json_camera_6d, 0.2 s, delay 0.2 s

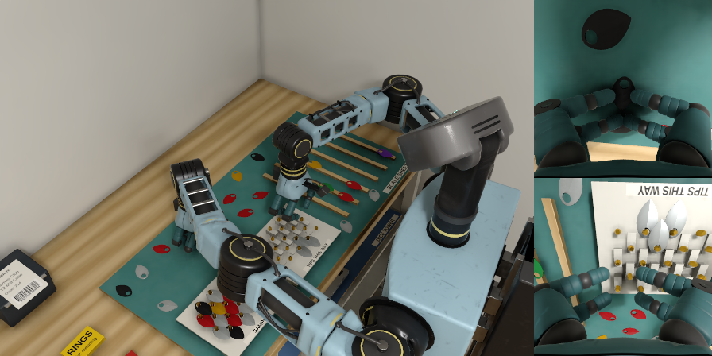R 66 84 1317, 5 74 67, -57 57 -59, 27, tips 19 -22 109, 19 22 109, -19 22 109, -19 -22 109. L -170 153 1324, -1 71 70, -47 61 -63, 16, tips 19 16 108, 19 -16 108, -19 -7 109, -19 7 109. Base. Camera 1023, -2 -72 -69
{"right": {"position": [0.066, 0.084, 1.317], "rotation": [0.822, 0.350, -0.449, -0.567, 0.575, -0.591], "gripper": 0.027, "thumb": [0.019, -0.022, 0.109], "index": [0.019, 0.022, 0.109], "middle": [-0.019, 0.022, 0.109], "ring": [-0.019, -0.022, 0.109]}, "left": {"position": [-0.170, 0.153, 1.324], "rotation": [0.882, 0.335, -0.332, -0.472, 0.614, -0.633], "gripper": 0.016, "thumb": [0.019, 0.016, 0.108], "index": [0.019, -0.016, 0.108], "middle": [-0.019, -0.007, 0.109], "ring": [-0.019, 0.007, 0.109]}, "base": [0.000, 0.000, 0.000]}

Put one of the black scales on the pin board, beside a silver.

{"right": {"position": [0.029, 0.001, 1.406], "rotation": [0.839, 0.338, -0.427, -0.543, 0.588, -0.599], "gripper": 0.027, "thumb": [0.019, -0.021, 0.109], "index": [0.019, 0.022, 0.109], "middle": [-0.019, 0.022, 0.109], "ring": [-0.019, -0.022, 0.109]}, "left": {"position": [-0.170, 0.143, 1.316], "rotation": [0.878, 0.340, -0.337, -0.479, 0.611, -0.631], "gripper": 0.001, "thumb": [0.019, 0.013, 0.107], "index": [0.019, -0.012, 0.106], "middle": [-0.019, -0.005, 0.106], "ring": [-0.019, 0.005, 0.106]}, "base": [0.000, 0.000, 0.000]}
